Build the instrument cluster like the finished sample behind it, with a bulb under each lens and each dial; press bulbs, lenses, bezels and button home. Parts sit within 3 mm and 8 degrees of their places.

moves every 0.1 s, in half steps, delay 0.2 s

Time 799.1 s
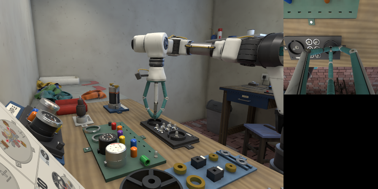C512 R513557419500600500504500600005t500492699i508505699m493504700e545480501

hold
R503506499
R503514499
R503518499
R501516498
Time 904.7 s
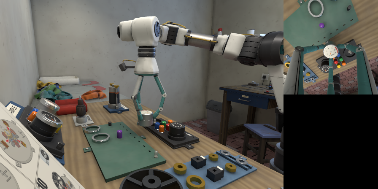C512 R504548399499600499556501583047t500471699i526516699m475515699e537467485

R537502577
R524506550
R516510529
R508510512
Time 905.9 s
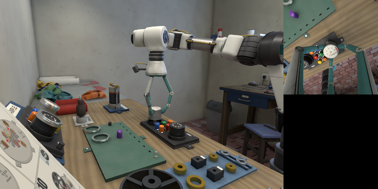C512 R513551418500600500556500583047t500471699i526516699m475515699e546472500

R501512498
R501520498
R503524499
R504522500
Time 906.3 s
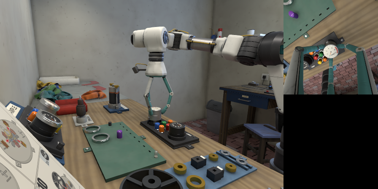C512 R513552418500600500556500583047t500471699i526516699m475515699e546472500

R503516499
R503508499
R503504497
R503500497e501496503
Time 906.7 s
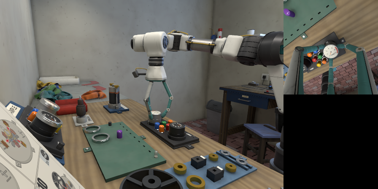C512 R513557418500600500556500583047t500471699i526516699m475515699e545474500

hold
hold
hold
R502500501t500513497i482489495m518489495
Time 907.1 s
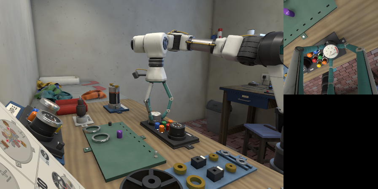C512 R513557418500600500556500583047t500471699i526516699m475515699e545473500

Rt500504499i494496499m506496499
Rt500499500i501500500m499500500
Rt500499500i501501500m499501500
Rt500499500i502501500m499501500
Rt500498500i502501500m499501500
Rt500495500i505503500m494503500
Rt500491500i507504500m491505500
Rm493504500
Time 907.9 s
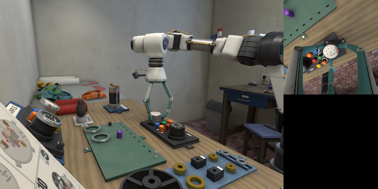C512 R513557418500600500556500583053t500467699i529517699m473516699e545473500

Rm496502500
R503496497
R503488497t500500501
R502476496
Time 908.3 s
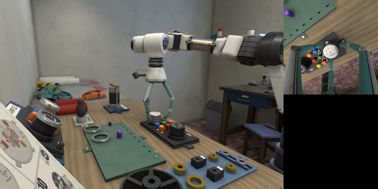C512 R513557418500600500556500583070t500459699i535521699m465521699e546473500

R498460495500498500500
R489452489500494500500
R463458469500484500500
R433472448502474501500
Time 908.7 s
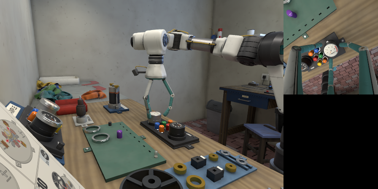C512 R512552418500600500555500583070t500459700i536521699m465521699e545471500

R412488430502468501500e451486416
R405498422500466500500
R406502425499466502500
R406504425499464502500
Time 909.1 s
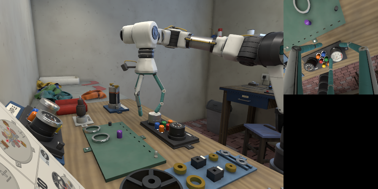C512 R499549408501600501541499591070t500459700i536521699m465521699e538469487

R407508428499464502500
R406512425499464502500
R406516425499466502500
R411518427498466504500
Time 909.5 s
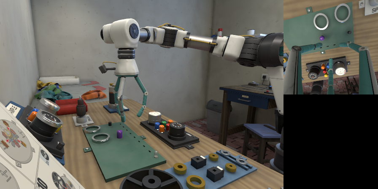C512 R482550395501600500520499598070t500459700i536521699m465521699e530471469

R424520439498472504500
R440522453498478504500
R464522472499486502500
R483522484
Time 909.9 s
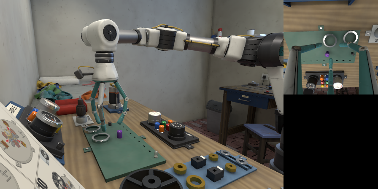C512 R467554385501600500503500600070t500459700i536521699m465521699e525476452

R498518495
R501510498
hold
hold
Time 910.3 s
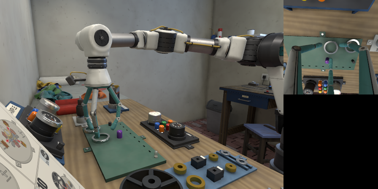C512 R464558383500600500499500600070t500459700i536521699m464521699e525478449

hold
R504512500e500502496
R504522500e498510495
R503528499e500512496
R503524499e499516497
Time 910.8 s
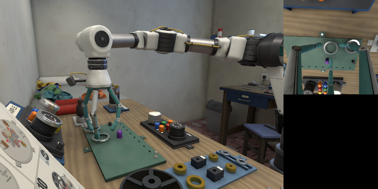C512 R464559383500600500500500600070t500459700i536521699m464521699e525478449

R502516501
R503510499
hold
hold
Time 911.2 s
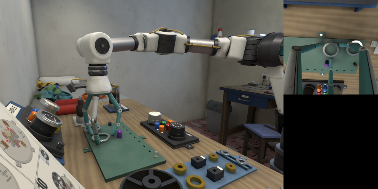C512 R464563383500600500500500600070t500459700i536521699m464521699e525480449

hold
Rt500503499i498498500m502499500
Rt500505500i496497500m504497500
Rt500505500
Rt500505500i496498500m504497500
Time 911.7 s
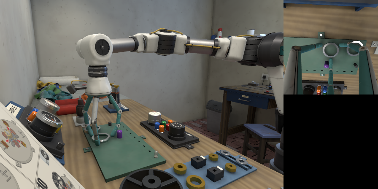C512 R464564383500600500500500600066t500461699i534520699m466520699e525480448

Rt500505500i496498500m504498500
Rt500505500i496498500m504498500
Rt500499500i500500501m500501500
Rt500503499i495497499m506497499
Rt500508498i489494498m511493498
Rt500512497i485491496m515491496
Rm514492497
